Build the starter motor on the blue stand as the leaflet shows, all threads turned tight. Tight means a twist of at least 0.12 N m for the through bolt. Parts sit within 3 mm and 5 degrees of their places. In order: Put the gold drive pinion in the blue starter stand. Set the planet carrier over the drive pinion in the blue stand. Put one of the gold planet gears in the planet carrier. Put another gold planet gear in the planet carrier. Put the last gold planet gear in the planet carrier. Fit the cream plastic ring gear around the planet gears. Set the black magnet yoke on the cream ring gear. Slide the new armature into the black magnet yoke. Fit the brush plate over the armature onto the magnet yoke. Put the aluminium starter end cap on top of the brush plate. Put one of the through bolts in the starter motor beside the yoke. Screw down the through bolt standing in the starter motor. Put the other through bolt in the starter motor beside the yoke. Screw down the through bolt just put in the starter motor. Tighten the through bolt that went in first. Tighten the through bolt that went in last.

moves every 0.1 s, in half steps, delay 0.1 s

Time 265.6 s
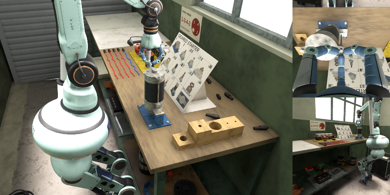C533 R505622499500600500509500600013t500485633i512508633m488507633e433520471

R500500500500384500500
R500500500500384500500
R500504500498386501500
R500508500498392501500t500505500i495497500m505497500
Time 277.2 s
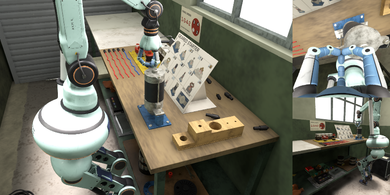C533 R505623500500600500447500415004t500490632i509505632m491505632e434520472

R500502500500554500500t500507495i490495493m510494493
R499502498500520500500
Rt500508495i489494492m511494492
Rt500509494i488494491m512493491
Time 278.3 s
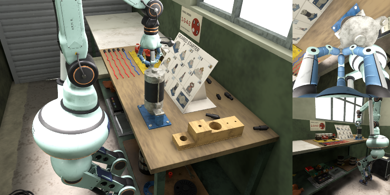C533 R505622500500600500424500436010t500487632i511506632m489506632e434520471

R500488496500390500500
R503492492500384500500
R507496486500384500500
R508498479500384500500
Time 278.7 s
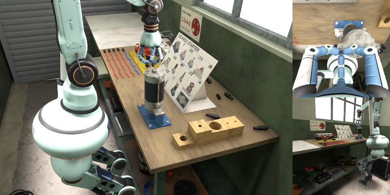C533 R505619499500600500489500401013t500486632i513507632m487507633e432520471

R509498475500386500500
R510498472500384500500
R510498467498384501500
R513498464498382501500
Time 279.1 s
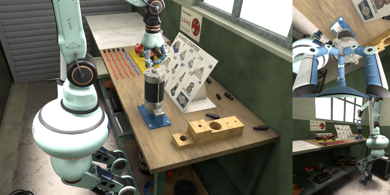C533 R507619493500600500569500427013t500486632i513507632m487507633e431520473

R513498464500386500500
R513500464500384500500
R512502462498384501500
R513502464498384501500
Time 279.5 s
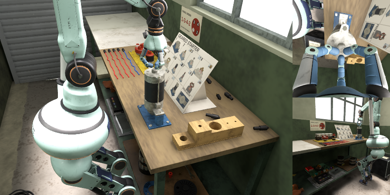C533 R510618486500600501600500507013t500486632i513507632m487507633e432520475

R512502467500384500500
R511502469499384498500
R508502473497382499500
R506502478498386501500
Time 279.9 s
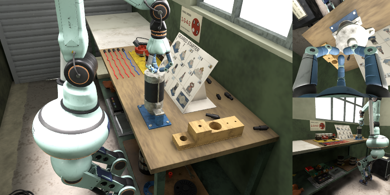C533 R513619478500600501559499581013t500486632i513507632m487507633e434520478

R506504484500386500500
R504506489500384500500
R502510495498384501500
R501512497497394499500
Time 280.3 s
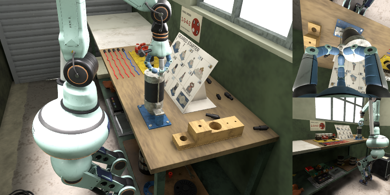C533 R514620474500600501476499597013t500486632i513507632m487507633e436520479

R500512500499432498500
R498512501500474500500t500505500i496498500m504498500
R498512501
R500508500t500505500i496498500m504498500
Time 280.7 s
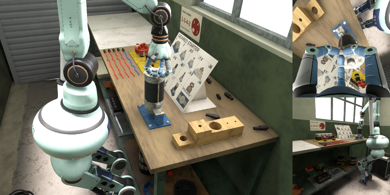C533 R514622474500600500431500572012t500487632i512507632m488507633e437520478

Rt500505500i496498500m504497500
R500502500t500499500i496498500m502499500
Rt500503497i495497496m505497496
hold
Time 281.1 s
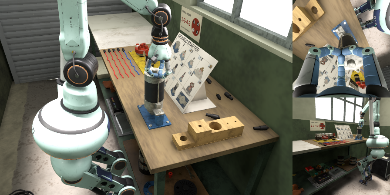C533 R514623474500600500431500572004t500491633i509505633m491506633e437520478

R500504500500508500500
R500502500500548500500
R500502500500590500500t500504498i494497496m506497496
R500502500500608500500t500505497i493497495m507496495
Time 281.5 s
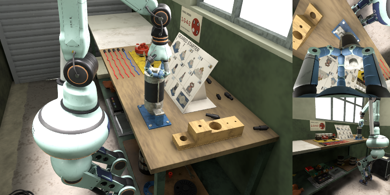C533 R514623474500600500451500587004t500490632i509505632m491505633e437520478

R500502500500610500500
R500502500502612499500t500506496i492496494m508495494
R500502500502612499500
R500502500500614500500t500507496i491495493m510494493
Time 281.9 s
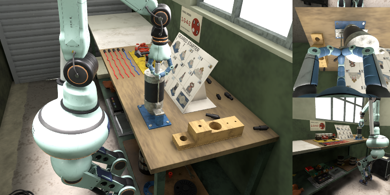C533 R514623474500600500531500595004t500490632i509505632m491505633e437520478

R500502500500612500500t500507495i490494492m510494492
R500502500500610500500
R500502500500612500500t500508495i489494491m512493491
R500502500500610500500t500509494i488493490m512493490
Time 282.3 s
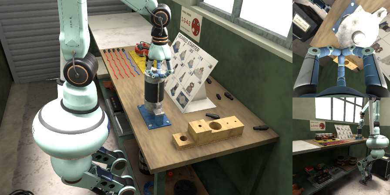C533 R514623474500600500592500540004t500490632i509505632m491505633e437520478

R500502500502612499500
R500502500502614499500t500510493i487492489m514492489
R500502500500612500500
R500502500500612500500t500511493i485492488m515491488
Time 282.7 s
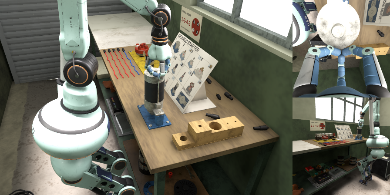C533 R514623474500600500591500458004t500490632i509505632m491505633e437520478

R500502500500610500500t500511492i485491487m515491487
R500502500500612500500i484491486m516490486
R499502498500610500500
R499502498500614500500t500512491i483490485m517490485
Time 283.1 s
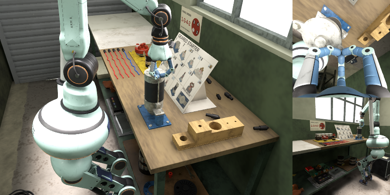C533 R514623474500600500530500405004t500490632i509505633m491506633e438520478

R500502500500612500500t500513490i482490484m518489484
R500502500499614498500
R499502498499604498500t500514489i481489482m519489482
R500502500500566500500
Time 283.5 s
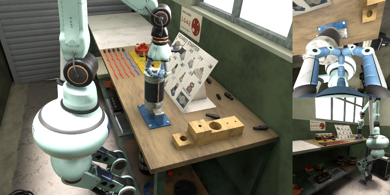C533 R514623474500600500458500409004t500490632i509505633m491506633e438520478

Rt500515489i480489481m520488481
R498502501500504500500t500515488i480488480m521488480
hold
Rt500516487i479488478m522487478
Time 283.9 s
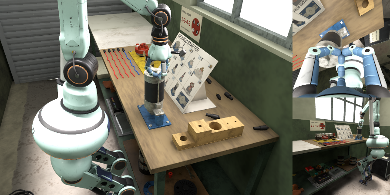C533 R514623474500600500433500425004t500491632i509505633m491506633e437520478

R500502500500502500500
R499500498500518500500t500517486i478487477m522487477
R499500498500536500500
R499500498500546500500
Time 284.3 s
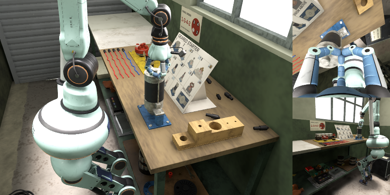C533 R514623474500600500427500432004t500491632i509505633m491506633e437520478

R498500501500546500500
R498500501500538500500
R498500501500532500500
R498500501500528500500
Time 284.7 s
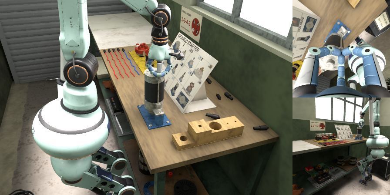C533 R514623474500600500409500458004t500491632i509505633m491506633e437520478

R500500500500528500500
R500500500500528500500
R498500501500526500500
R498500501500516500500
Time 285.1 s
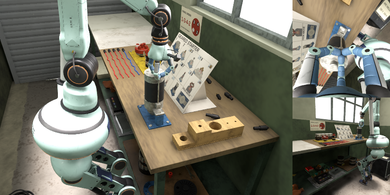C533 R514623474500600500402500478004t500491632i509505633m491506633e437520478

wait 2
Rt500513490i482490483m518489484
Rt500505497i493496495m507496495
R498498501t500499500i501500500m499500500
Rt500497500i503502500m497502500
Rt500496500i504503500m496503500
R500500500500500500500t500496500m497502500
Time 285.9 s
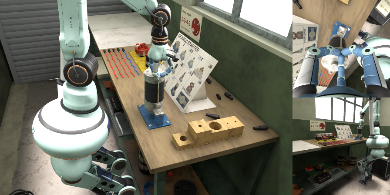C533 R514623474500600500401500483005t500489632i509505632m490505632e437520478

Ri502501500
hold
R500498500
R500494500
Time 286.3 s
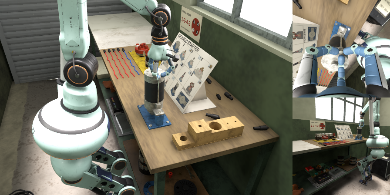C533 R514623474500600500401500483013t500486633i513507633m488507632e437520478

R500492500500492500500
R500496500500452500500
R500498500500410500500
R500500500500392500500
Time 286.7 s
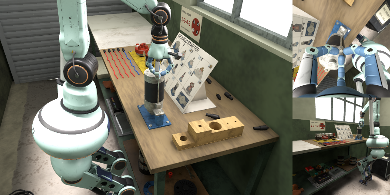C533 R514622474500600500409500459013t500486632i513507633m488507632e437520478

R500500500500388500500
R500500500498388501500
R502500499498388501500
R500500500501386502500
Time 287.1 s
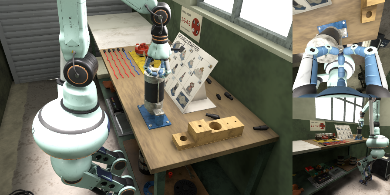C533 R514622474500600499471500404013t500486632i513507633m488507632e436520478

R500502500501390502500
R500504500500386500500
R500508500500394500500t500505500i496498500m504497500
R500508500500436500500
